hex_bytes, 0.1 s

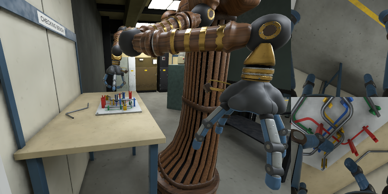R -249 200 1085, -14 99 -5, -97 -14 -20, 38, tips 0 -29 163, 146 0 158, 0 29 163, -144 0 159. L 247 224 332, -9 100 -2, 4 3 100, 195, tips 0 110 179, 110 0 179, 0 -110 179, -110 0 179. Base. Camera 344, 0 24 97, 100 0 0

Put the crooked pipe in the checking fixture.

7F588B7D96C984C7EBCE6800800800800800800800800800800800800800800800800800800000800800800800800800800800800800800800800800800
